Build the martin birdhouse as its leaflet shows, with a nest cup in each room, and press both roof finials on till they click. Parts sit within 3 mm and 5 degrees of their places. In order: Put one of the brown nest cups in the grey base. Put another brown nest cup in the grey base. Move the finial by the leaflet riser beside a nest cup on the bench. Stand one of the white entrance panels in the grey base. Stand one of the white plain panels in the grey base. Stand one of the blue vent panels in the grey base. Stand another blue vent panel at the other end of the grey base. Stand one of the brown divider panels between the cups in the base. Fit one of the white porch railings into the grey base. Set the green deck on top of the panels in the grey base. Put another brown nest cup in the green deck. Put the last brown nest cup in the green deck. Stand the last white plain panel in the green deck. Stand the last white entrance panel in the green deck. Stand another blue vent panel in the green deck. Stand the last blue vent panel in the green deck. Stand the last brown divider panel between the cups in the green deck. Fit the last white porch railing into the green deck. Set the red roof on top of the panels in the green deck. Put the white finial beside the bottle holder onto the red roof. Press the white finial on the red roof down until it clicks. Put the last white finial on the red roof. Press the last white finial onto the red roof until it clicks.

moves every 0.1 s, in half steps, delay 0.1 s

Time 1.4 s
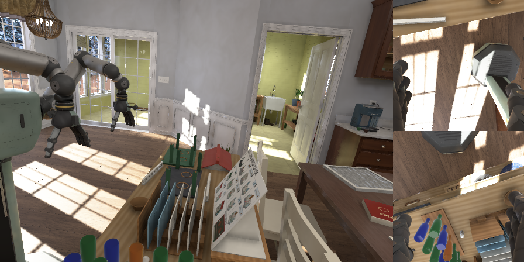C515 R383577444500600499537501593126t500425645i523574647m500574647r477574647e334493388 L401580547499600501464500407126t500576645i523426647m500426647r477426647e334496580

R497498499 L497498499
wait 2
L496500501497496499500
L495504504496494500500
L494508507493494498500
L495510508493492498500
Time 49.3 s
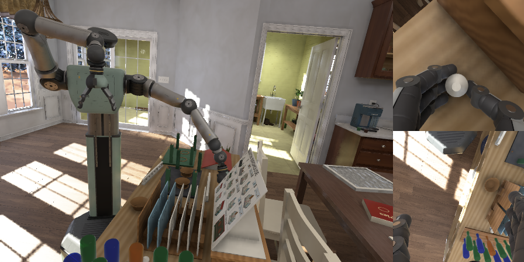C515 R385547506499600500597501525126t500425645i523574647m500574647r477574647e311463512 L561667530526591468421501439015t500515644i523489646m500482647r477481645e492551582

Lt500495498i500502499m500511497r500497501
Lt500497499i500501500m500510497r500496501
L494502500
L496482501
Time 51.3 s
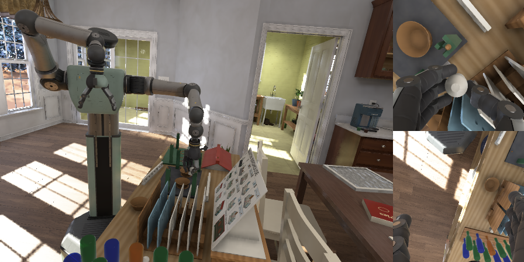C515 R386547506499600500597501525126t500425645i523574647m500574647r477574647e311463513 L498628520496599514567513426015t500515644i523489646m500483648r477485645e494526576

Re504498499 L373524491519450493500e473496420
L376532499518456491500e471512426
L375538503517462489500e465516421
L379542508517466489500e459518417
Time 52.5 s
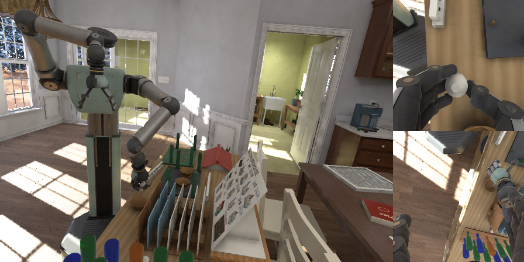C515 R386547506499600500597501525126t500425645i523574647m500574647r477574647e311462513 L439663524502591541597508477014t500515644i523489645m500483647r477486645e468547537

L498506501t500490496i500504498m500514495r500499500
Lt500492497i500503499m500513495r500497500
hold
L498498501
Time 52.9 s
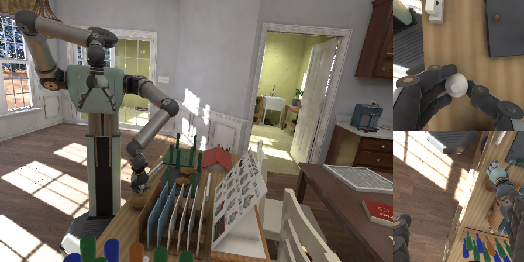C515 R386547506499600500597501525126t500425645i523574647m500574647r477574647e311462513 L439664524502591541597508477015t500515645i523489646m500483647r477484645e468547537

L500502500
L500506500
L500508500501498502500
L499508498
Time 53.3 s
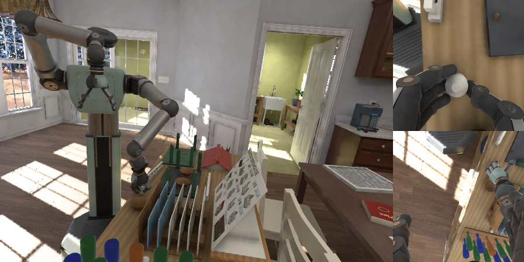C515 R386547506499600500597501525126t500425645i523574647m500574647r477574647e311462513 L439665524501591541597509478015t500515645i523489646m500483647r477483645e467548537

L499508498
L499508498
L500508500
L499508503
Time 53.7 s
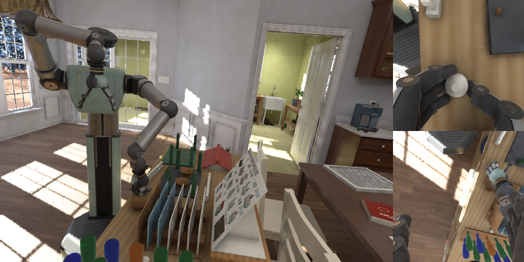C515 R386547506499600500597501525126t500425645i523574647m500574647r477574647e311462513 L439667523500591541597509478015t500515645i523489646m500483647r477483645e466550536

L497508503
L498498501t500491496r500501500
Lt500490496i500504498m500514495
L498498501
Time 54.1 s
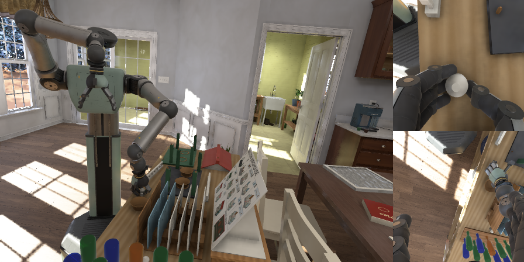C515 R386547506499600500597501525126t500425645i523574647m500574647r477574647e311462513 L439668523501591541597509478015t500515645i523489646m500483647r477483645e466550537

Lr500501500
hold
hold
Lt500492497i500503499m500512496
L496496501t500496499i500501500m500505499
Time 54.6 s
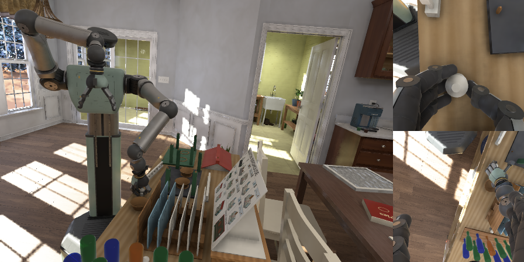C515 R386547506499600500597501525126t500425645i523574647m500574647r477574647e311462513 L439668523501591541597509478015t500515645i523489645m500483647r477484645e466550536

L498494501t500501500i500499500m500499500
L498494501r500499500
L499494503t500501500i500499500r500498500
L499494503i500499500m500500499
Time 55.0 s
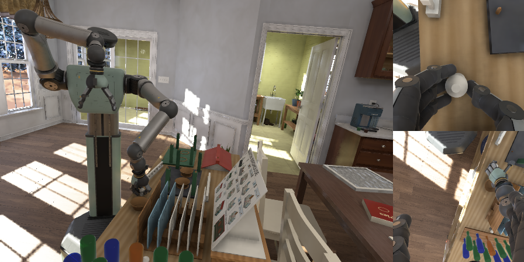C515 R386547506499600500597501525126t500425645i523574647m500574647r477574647e311462513 L439667523501591541597509478018t500517645i523488646m500481648r477483645e466549537

Lt500502500i500497500m500498500r500497500
Lt500508500i500491500m500494500r500493501
Lt500513499i500486500m500490499r500488501
Lt500513500i500485501m500490499r500486502
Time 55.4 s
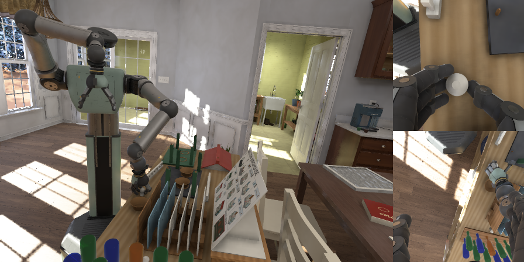C515 R386547506499600500597501525126t500425645i523574647m500574647r477574647e311462513 L439667523500591541597509478029t500523645i523480646m500476647r477477645e467549537

Lt500510500i500489501r500488501
Lr500494501
hold
Lr500501500
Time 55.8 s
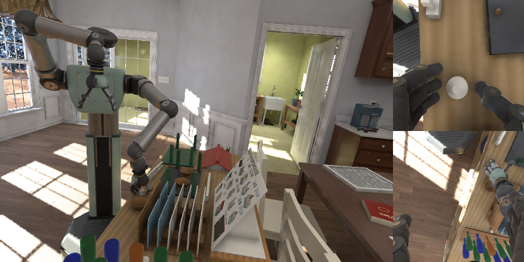C515 R386547506499600500597501525126t500425645i523574647m500574647r477574647e311462513 L439667523500591541597509478045t500532645i523470647m500469646r477467647e467549537

Li500499500r500502500
L499498503r500503500
Lr500502500
hold
R485508495500496500500t500503500i500497500m500497500r500497500 L498482501t500504500i500496500m500496500r500497500
R463524481500490500500t500507500i500493500m500493500r500493500 L499454503t500507500i500493500m500493500r500493500
R440540464500484500500t500510500i500490500m500490500r500490500 L495424498496504501500t500510500i500490500m500490500r500490500
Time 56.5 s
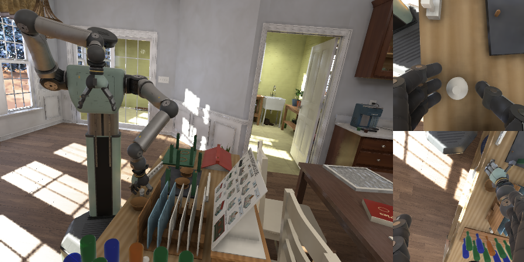C515 R384549505499600500596501528126t500426645i523572647m500572647r477572647e308463511 L439664524500591541597509478048t500534645i523468647m500468646r477468647e468547538

R418554451500476500500t500511500i500490500m500490500r500490500 L486398492489510506500t500512500i500489500m500489500r500489500
R408562446502468499500t500509499i500490499m500490499r500490499e430524470 L479382484484514508500t500513500i500488500m500488500r500488500e535414521
R407564445502464499500t500507500i500490500m500490500r500490500 L472380481480518509500t500513500i500488500m500488500r500488500e528408518
R410562446500464500500t500506500i500489500m500489500r500489500 L464386477479520512500t500513500i500488500m500488500r500488500e523420521
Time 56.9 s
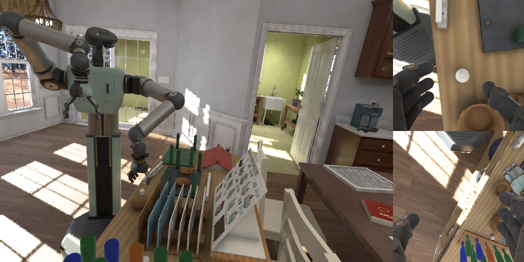C515 R367561494499600501589500546102t500438645i523558647m500558647r477558647e293468505 L436642521499595532594511469074t500546645i523455647m500455647r477455647e476530543

R410564446500462500500t500506500i500489500m500489500r500489500 L460388472477522513500t500513500i500488500m500488500r500488500e520432525
R409564444499458498500t500507500i500489500m500489500r500489500 L459388468474524512500t500514500i500488500m500488500r500488500
R409564444499458498500t500508499i500489500m500489500r500489500 L456392467474524510500t500512500i500488500m500488500r500488500e508436521
R409564444500456500500t500508499i500489500m500489500r500489500e440552477 L453392464473524508500t500512500i500488500m500489500r500489500e497424516
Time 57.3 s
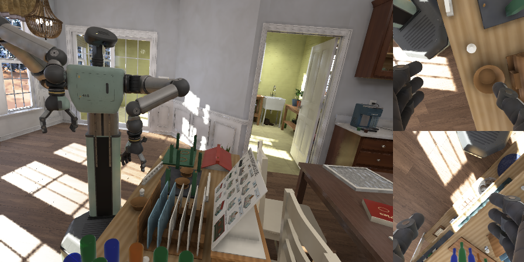C515 R348575482500600502571499570083t500445646i523546647m500546647r477546647e280475501 L427618514494599514586512451103t500561645i523440647m500440647r477440647e480515548

R407564445500456500500t500509500i500488500m500488500r500488500e436572470 L450392463472524506500t500512500i500489500m500489500r500489500e491430512
R409564444502456499500t500510500i500488500m500488500r500488500e433580474 L451398465476520505500t500508501i500492500r500492500e490444508
R407564445502456499500t500510500i500488500m500488500r500488500e440574482 L452402462478518504500m500495500e486452503
R410564446500456500500t500510500i500488500m500488500r500488500e445570490 L459418468484514504500t500503500e484460497
